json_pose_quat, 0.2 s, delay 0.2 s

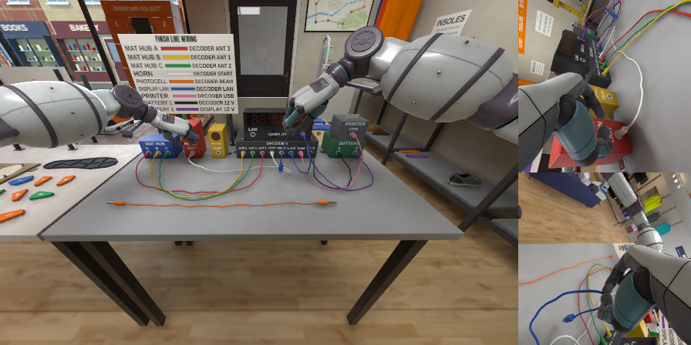R 782 -104 211, 31 28 -91, -51 86 9, 0, tips 25 49 134, 28 67 135, 9 56 78. L 963 313 92, 52 1 -85, -12 99 -7, 6, tips 24 -39 133, 26 -77 135, 8 -54 93. Base. Head 0 33. Camera 267 0 398, 84 0 -55, 0 -100 0
{"right": {"position": [0.782, -0.104, 0.211], "rotation": [0.192, -0.249, 0.944, 0.097], "gripper": 0.000, "thumb": [0.025, 0.049, 0.134], "index": [0.028, 0.067, 0.135], "middle": [0.009, 0.056, 0.078]}, "left": {"position": [0.963, 0.313, 0.092], "rotation": [0.270, -0.069, 0.960, -0.017], "gripper": 0.006, "thumb": [0.024, -0.039, 0.133], "index": [0.026, -0.077, 0.135], "middle": [0.008, -0.054, 0.093]}, "base": [0.000, 0.000, 0.000], "head": [0.000, 0.577]}

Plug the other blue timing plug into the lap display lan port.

{"right": {"position": [0.783, -0.104, 0.210], "thumb": [0.025, 0.055, 0.131], "index": [0.028, 0.063, 0.133], "middle": [0.009, 0.055, 0.078]}, "left": {"position": [0.963, 0.313, 0.093]}}
